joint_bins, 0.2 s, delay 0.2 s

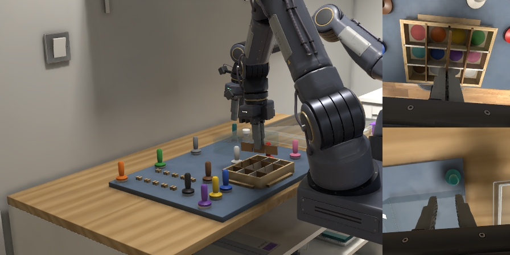R joints 5 59 11 53 -32 65 11, 669 -225 111, 12 0 -99, 1 -100 0, 28. L joints -37 43 -11 104 -11 47 39, 399 12 112, -7 -1 -100, 3 -100 0, 2. Torso joints 525. Base. Camera -535 1257 575, 67 -70 -25, -73 -69 -4

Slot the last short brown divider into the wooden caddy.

128 129 128 125 128 129 127 65 128 128 128 128 128 128 128 0 128 128 128 128
